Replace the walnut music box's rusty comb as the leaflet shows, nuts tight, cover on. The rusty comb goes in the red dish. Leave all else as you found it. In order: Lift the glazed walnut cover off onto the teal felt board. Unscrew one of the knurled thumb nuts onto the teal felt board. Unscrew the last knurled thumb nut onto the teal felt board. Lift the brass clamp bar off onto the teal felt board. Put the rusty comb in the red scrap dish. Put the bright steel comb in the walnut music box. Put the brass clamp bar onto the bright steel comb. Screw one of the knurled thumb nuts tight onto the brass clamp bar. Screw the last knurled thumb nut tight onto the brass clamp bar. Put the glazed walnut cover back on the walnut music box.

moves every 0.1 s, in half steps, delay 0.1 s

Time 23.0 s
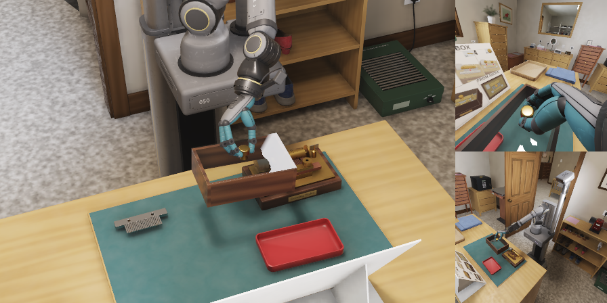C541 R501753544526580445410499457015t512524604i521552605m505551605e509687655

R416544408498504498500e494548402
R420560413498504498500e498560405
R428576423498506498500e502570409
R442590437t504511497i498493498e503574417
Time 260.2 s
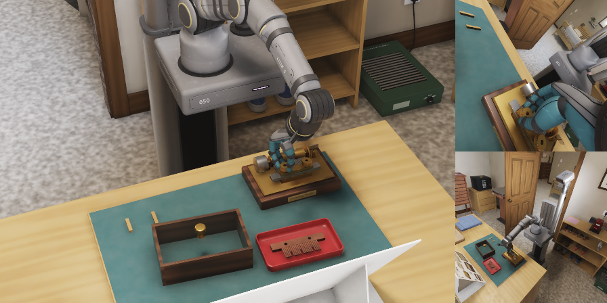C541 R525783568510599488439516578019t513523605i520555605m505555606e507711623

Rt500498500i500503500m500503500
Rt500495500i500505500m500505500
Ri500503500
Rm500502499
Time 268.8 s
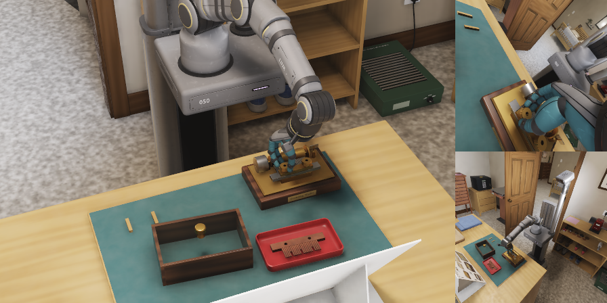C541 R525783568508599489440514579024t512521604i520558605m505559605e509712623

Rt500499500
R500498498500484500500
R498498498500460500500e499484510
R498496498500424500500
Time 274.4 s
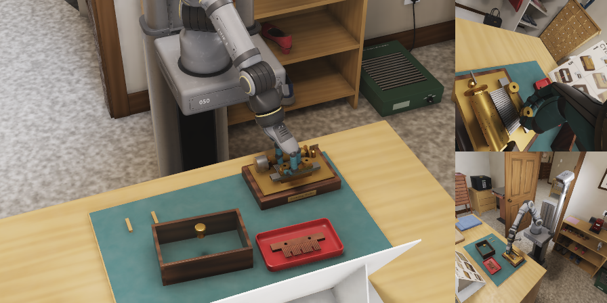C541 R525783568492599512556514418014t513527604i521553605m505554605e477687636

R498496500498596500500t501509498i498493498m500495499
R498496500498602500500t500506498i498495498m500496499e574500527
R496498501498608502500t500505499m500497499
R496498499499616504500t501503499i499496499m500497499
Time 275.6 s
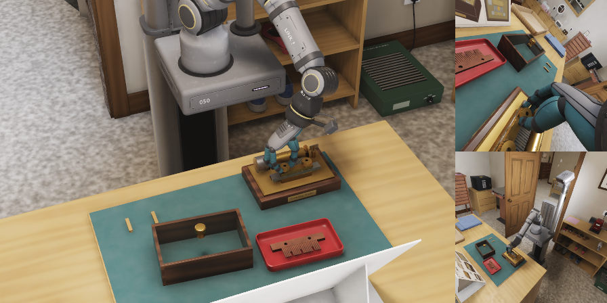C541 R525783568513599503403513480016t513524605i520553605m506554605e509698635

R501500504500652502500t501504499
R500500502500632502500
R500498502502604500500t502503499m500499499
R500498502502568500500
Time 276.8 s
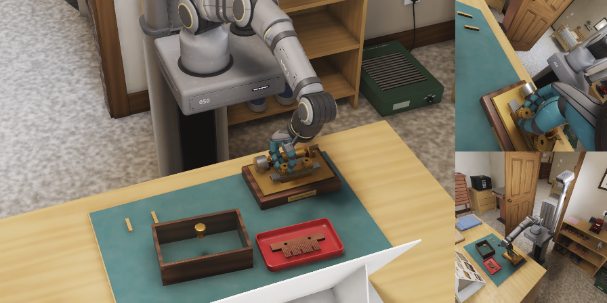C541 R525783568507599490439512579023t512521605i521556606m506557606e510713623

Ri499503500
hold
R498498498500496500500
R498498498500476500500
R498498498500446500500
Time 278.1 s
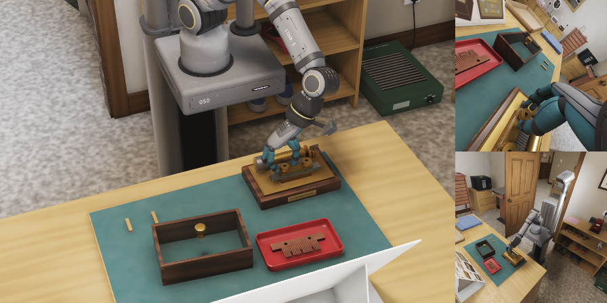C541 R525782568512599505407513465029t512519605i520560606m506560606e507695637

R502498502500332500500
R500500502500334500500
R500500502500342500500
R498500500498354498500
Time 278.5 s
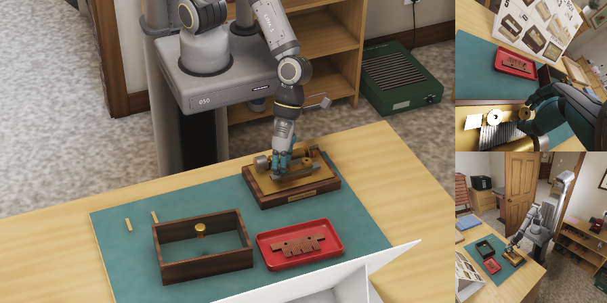C541 R525782568504599514470514406029t512519605i520560606m506560606e497687643

R498498498498362498500
R498496496498366496500
R499494496499364496500e352546430
R501492496499358494500
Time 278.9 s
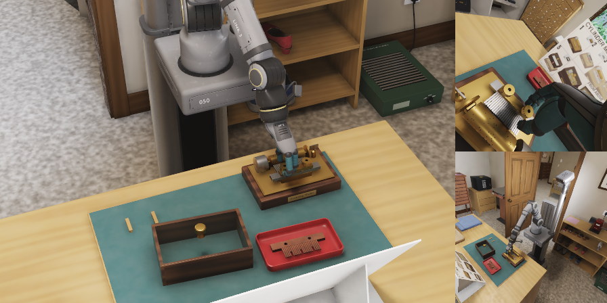C541 R525783569492599513544516412029t512519605i520560606m506560606e482686638

R501488494501348492500
R499488494501340492500i501500499
R498490496503336492500i501497499
R496494501503334494500i501494499
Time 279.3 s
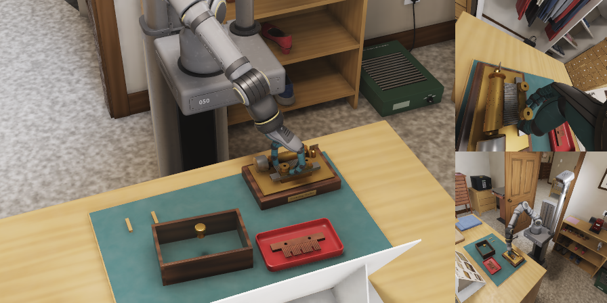C541 R525783568485599503597516481030t512519605i519563606m506560606e459703622

R494498501503334496500i500498500
R496502501506332497500
R496504501506332499500
R496504502506334499500
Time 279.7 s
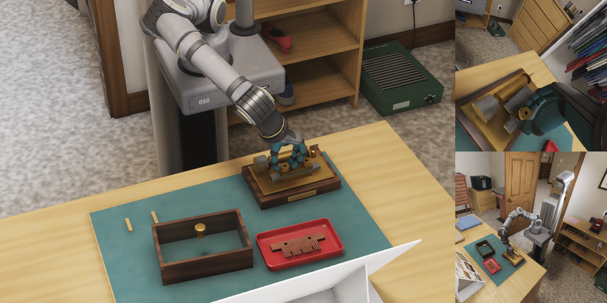C541 R525782568489599492583514555029t512519605i520560605m506560606e462715614

R496504502506338501500t500503500i500497500m500496500
R497502504504358501500t500506500i500495500m500494500
R497500504504386501500i500495500
R496498502504426501500t501504499i500498500m500497499
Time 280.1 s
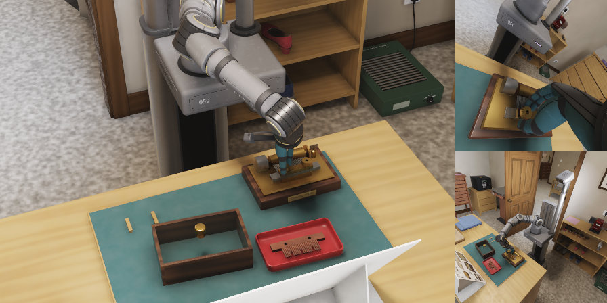C541 R525783567500599487504513599022t512522605i520557605m506557606e481725609

Rt502516495i499492498m499492497
R498500500t503523491i498489496m499489495
Rt502523491i498488496m499489495
Rt502522491i499490496
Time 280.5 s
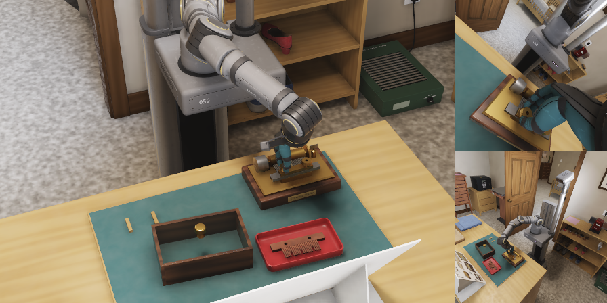C541 R525783568502599489480512597015t513526604i520554605m505554605e484726609

Rt502523490i499489496m500489495
R498498502500504500500t502521492i499490497m500490496
R498498502498524500500t502519493i499491498m500491497e483502496
R500498500498550500500t501518494i499492498m500492497
R500498500498588500500t501515495i499494498m500493498
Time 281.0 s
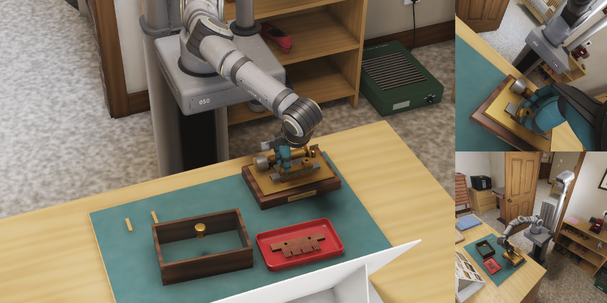C541 R525783568501599488485512598014t513526604i520553605m505553605e482726609

R500498500498620500500t501511497i499496499m500495499
R500498500500642498500t501508498i499498499m500497499
R500498500500652498500t501505499i499499500m500497499e392454524
R500498498502656498500t501504499m500498499
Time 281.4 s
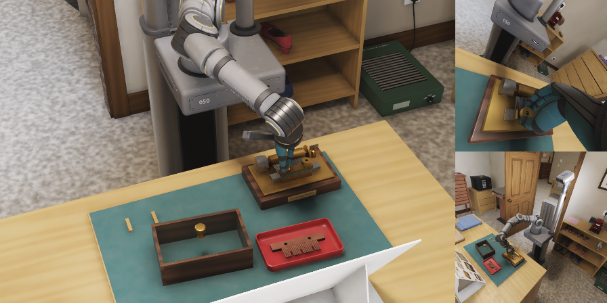C541 R525783568495599487535514593015t512526604i521553605m506554605e474723609

R500498498502656498500t501505499m499497499
R500498498500656498500t501506498i499497499m499496499
R500498498500652498500t501507498i499496499
R498500498499646496500
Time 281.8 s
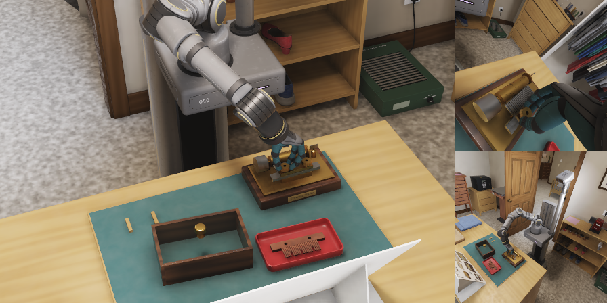C541 R525783568487599495592514537016t512525604i520554605m505554605e460713616

R498500498499640496500t501510497i499495498m500495498
R496500499499630496500t502511497
R496500499498622498500t502512497i499495499m500494498
R496498499498612498500t502514496i499494499m500493498
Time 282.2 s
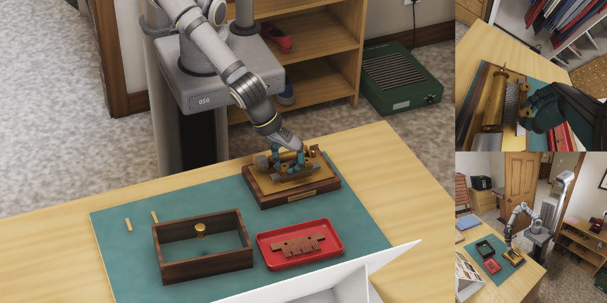C541 R525783568487599505592513463015t512525604i520553605m505554605e461697626

R496498501498606500500t502516495i499492498m500492497
R498498500498600498500t502514495
R498498498498596500500t501512497i499493498m500493498
R498496500498596500500t501509497i499494498m500494498
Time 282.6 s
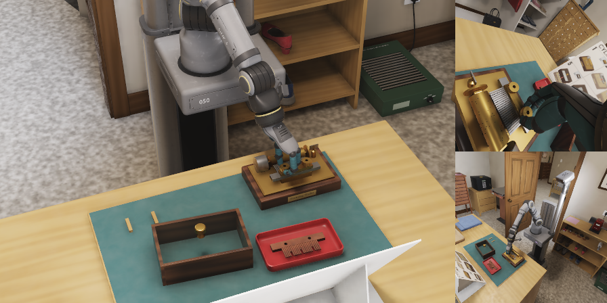C541 R525783568492599511556513418014t512527604i520554605m505554605e477687636

R498496500498598500500t501508498i499495499e588494539
R498496500498602500500t501507498m500495498
R498498498498608500500t501506499i499496499m500496499
R498498498498616502500t501505499
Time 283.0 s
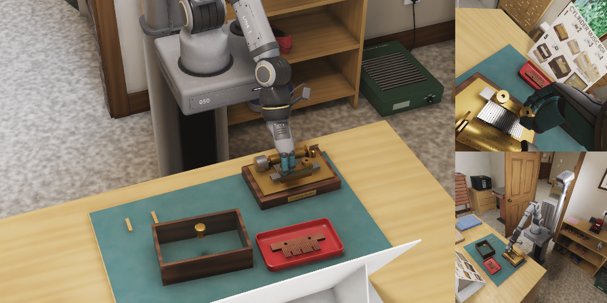C541 R525783568500599513508513401015t512526604i521554606m506555605e492685643

R498498498499624504500t501504499
R496498501499634504500t501504499i499497499m500497499
R498498500498642502500t501503499i499498499
R498498502498648502500m500498499
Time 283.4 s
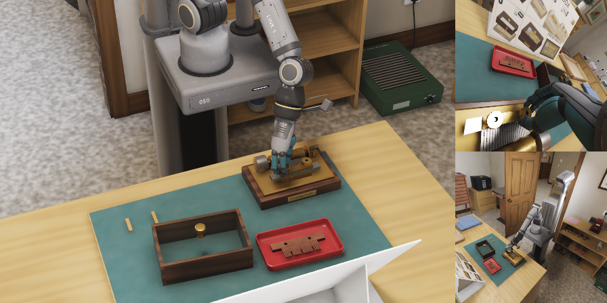C541 R525783568507599511447513417016t513525604i520554605m506554605e502688643

R498498502500650502500
R501498504500652502500t502508498m499497499
R500500502500654500500t502512497i499496499m499496498
R500500502500656500500t503515496i499494499m499494498
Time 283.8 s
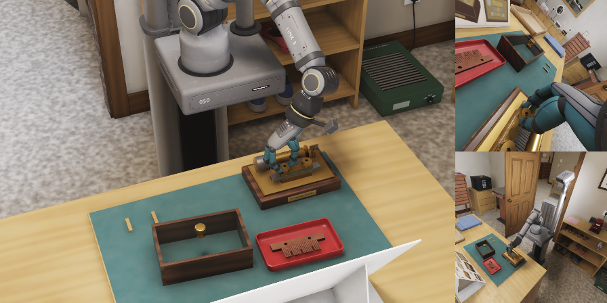C541 R525783568512599502403512481017t512524604i520553605m506554605e511698636

R500500502502652500500t504515495m500493497
R500502502502632500500t505514496
R500502502502606500500t507511497i499495498m500494498
R500502502502568500500t506508498i499496498m500495498
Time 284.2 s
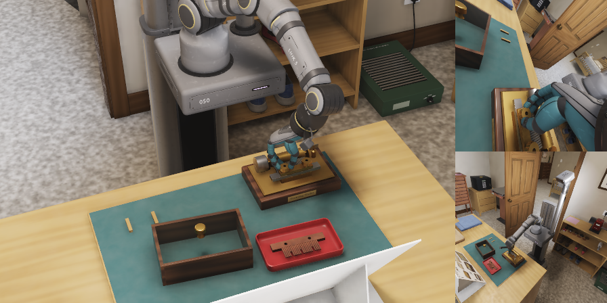C541 R525782568510599492419513557014t509527603i520552605m506554605e512710627

Rt505504499i499498499m500497499
Rt500499500i500499500m500499499
Rt498497501i500500501m500501500
Rt498496501i500501500m500502500
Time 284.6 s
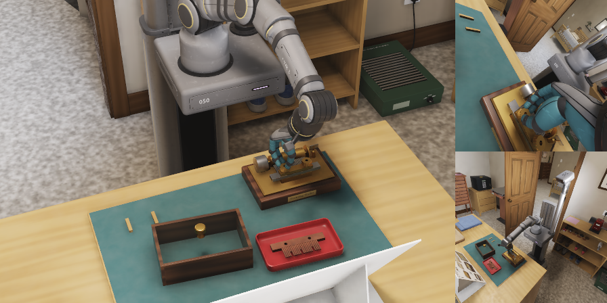C541 R525782568507599490439512578011t512529603i520553605m506554605e511713624

Rt498495501i500502500m500503500
Rt498494501i500503500m500503500
Rt499490501i500506500m500505500
Rt500488501
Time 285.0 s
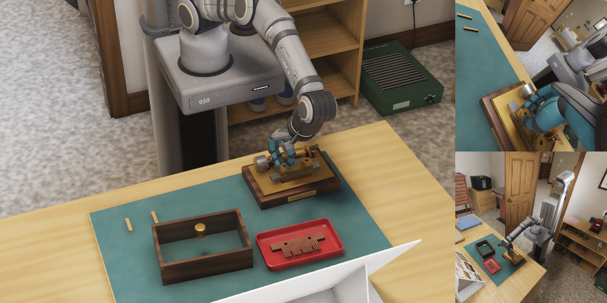C541 R525782568507599490440512579014t511529603i520555605m506556605e511713624

Rt501486502i500504500
Rt502487502
Rt502497501
Rt501502500m499500500
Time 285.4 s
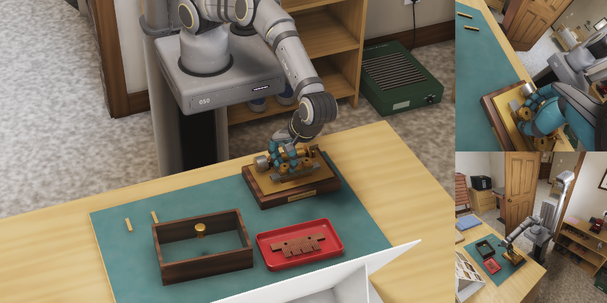C541 R525783568507599490439512579031t512516604i520560605m506560605e511714624

hold
Rt500503500
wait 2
R491476495t500496500i500505500m500504500
R484454488498496502500
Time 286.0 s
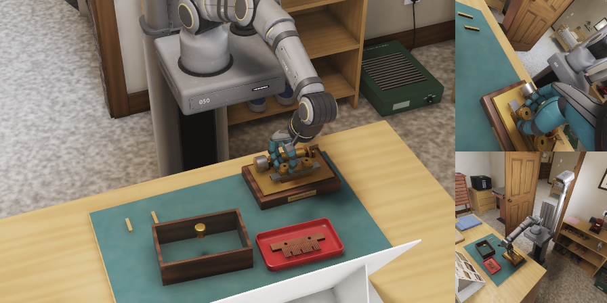C541 R525783568507599490439512578029t513518605i520560605m505560605e511714624

R464446474495484509500i500504500
R447454460490470515500
R438468454484460520500
R435480452481454523500
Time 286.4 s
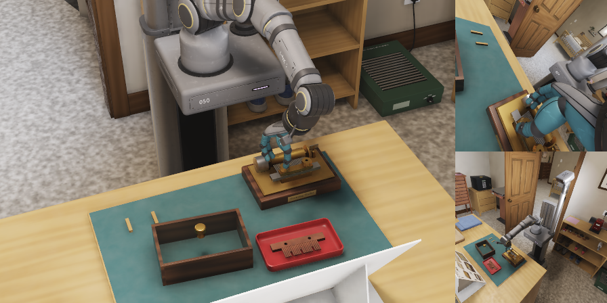C541 R520776564504599488432511572037t512514605i520565605m505564605e510712624

R438486454479450523500
R438490454479450523500
R438492454476450521500
R438496454474450519500
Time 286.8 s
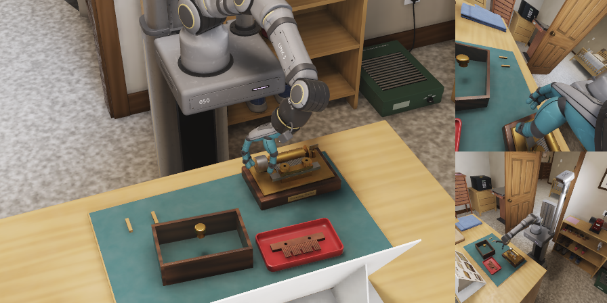C541 R510773556497597477414509551038t512514605i520565605m505564605e511708627

R436498454472448516500
R436500454472448516500
R436502454471448512500
R436502454469450512500e483464526
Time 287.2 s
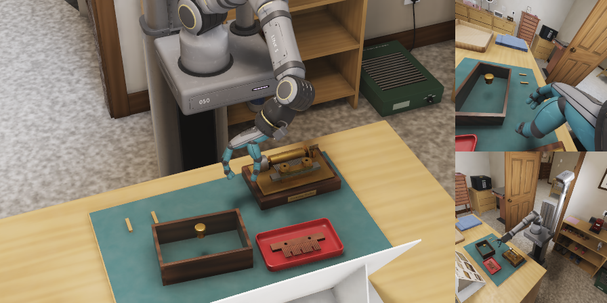C541 R500773548496592462403506525038t512514605i520565605m505564605e510701632

R438504454469450508500
R436506454469450506500
R438508454468450504500
R437510452468450502500
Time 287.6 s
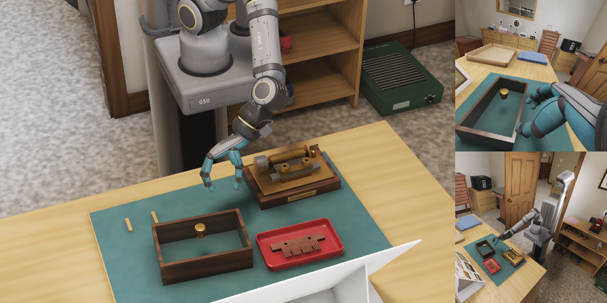C541 R489773539505584446400503494038t512514605i520565605m505564605e507696636

R435514450469450498500
R437518448471450496500
R443522447479460495500
R455522451485472496500
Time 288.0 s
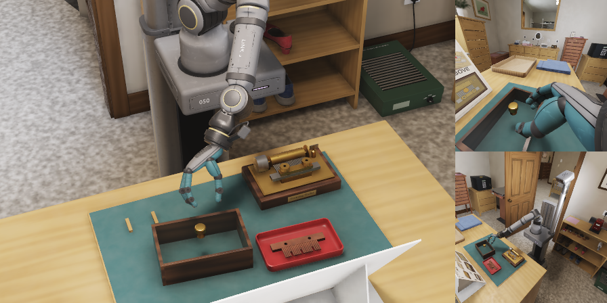C541 R481775532519576437404501471038t512514605i520565605m505564605e509698635

R473516463
R485510480
hold
hold
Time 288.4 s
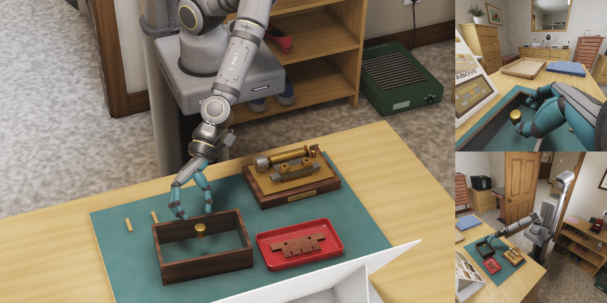C541 R477778526526572436407500463038t512514605i520565605m505564605e512705630

hold
hold
R503508490498498500500
R508518481
R511526472
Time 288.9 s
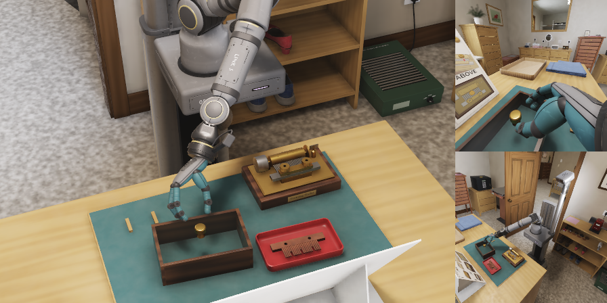C541 R477778526526572436407500463038t512514605i520565605m505564605e513706630

R510530470
R509528475
R505522479
R504514487
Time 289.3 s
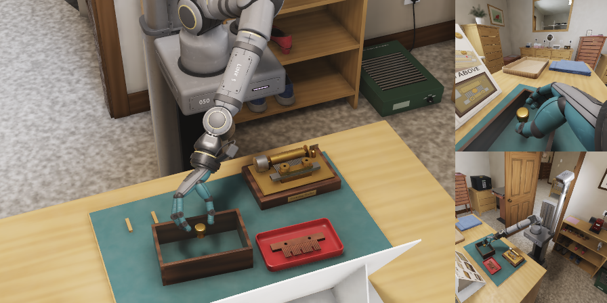C541 R478782522526572436408500462038t512514605i520565605m505564605e513711627

hold
hold
Rt500504500i500497500m500497500
Rt500506500i500495500m500495500
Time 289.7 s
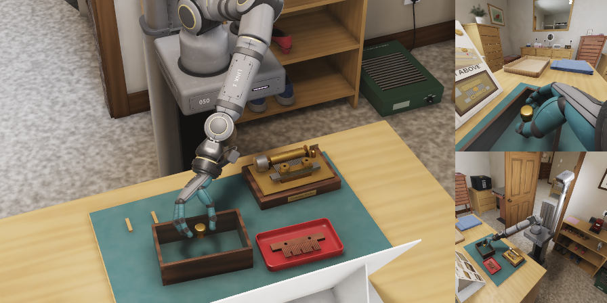C541 R479784520527572436408500462037t513515605i520564605m505564605e513712626

Rt500506500i500495500
Rt500505500i500495500m500495500
Rt500504500i500495500m500495500
Rt500504500i500495500m500495500
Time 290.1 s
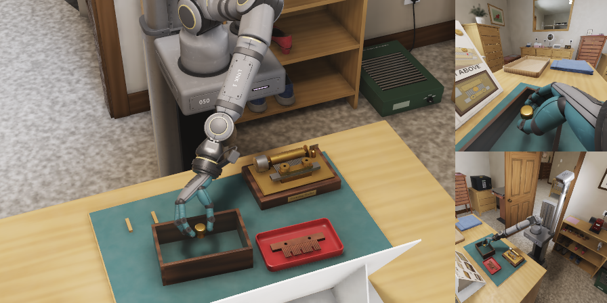C541 R479784520527572436408500462025t513521605i520559605m505559605e513712626

Rt500504500i500495500m500495500
Rt500502500i500495500m500495500
Rt500499500i500495500m500495500
Ri500499500m500495500
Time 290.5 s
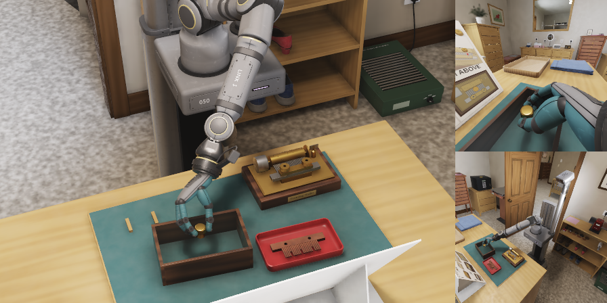C541 R479784520527572436408500462018t513522605i520554606m505552605e513712626

Rm500495500
Rm500494500
Rm500494500
Rt500504499i499497499m500498498
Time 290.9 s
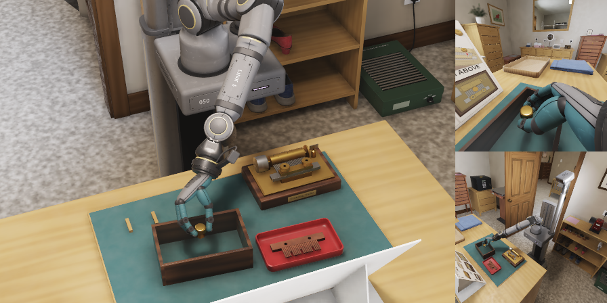C541 R479784520526572436408500462018t513521605i520554606m505549606e512712626

Rt500508498i499495498m500497497
Rt501512497i499494498m500496496
hold
Rt501509498i499496499m500495498
hold
Rt500508498
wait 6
R498486502
R500474502
R502450504
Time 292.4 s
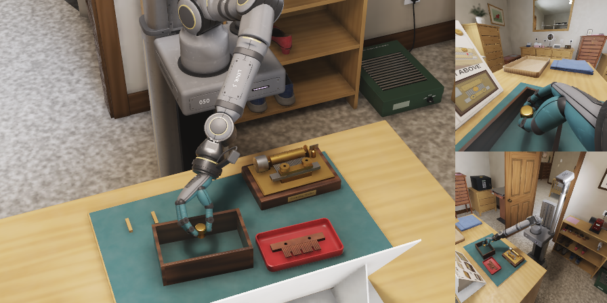C541 R479783520527572436408500462015t512523604i520553605m505549605e512711626

R507430507t501510498i500495499
R515408520500498500500t502511498
R526396533500496500500t502512497i500494498m499494497
R541394549
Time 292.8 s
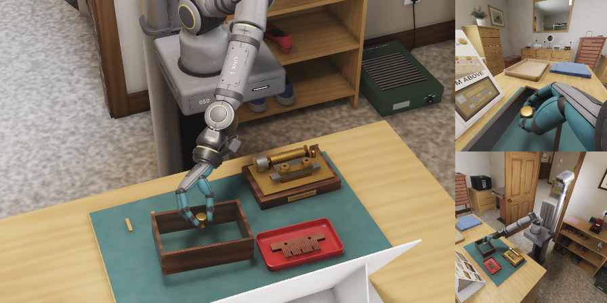C541 R480773522527572436408500462015t512523605i520552605m505549606e507700631

R555404564500494500500
R566418576500494500500i499495499
R573434585502494500500
R580450591502494500500
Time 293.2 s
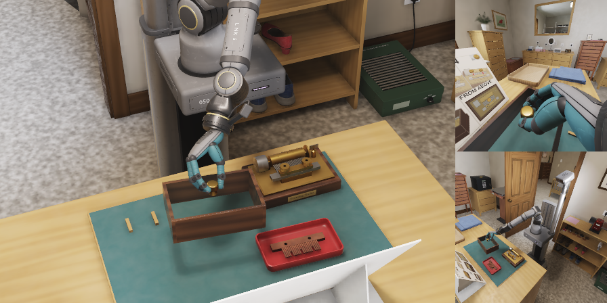C541 R489758531528571436409499459015t512523604i521552605m504549605e505689645

R583462596
R585474598500494500500
R585482600
R585492600500494500500
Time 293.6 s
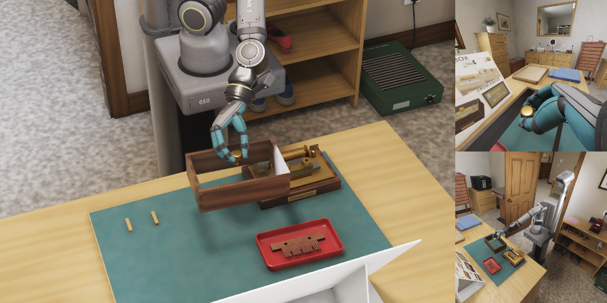C541 R500753544530572437410500457014t512523604i521552606m504549605e504684656

R587500600
R587508598502494500500
R587516598
R583526594500496500500
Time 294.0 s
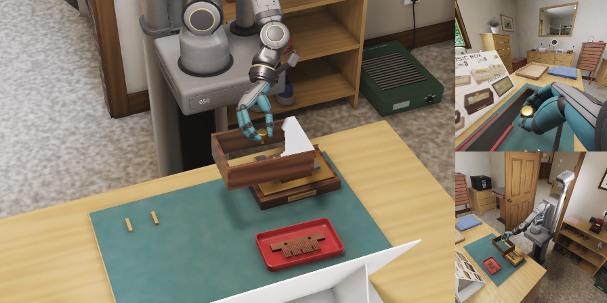C541 R514752559531572438411500454014t512523604i521552606m504549605e500680666

R576536589500496500500e521506542
R560542571e553520550
R541544549e567530552
R521532525e553526538
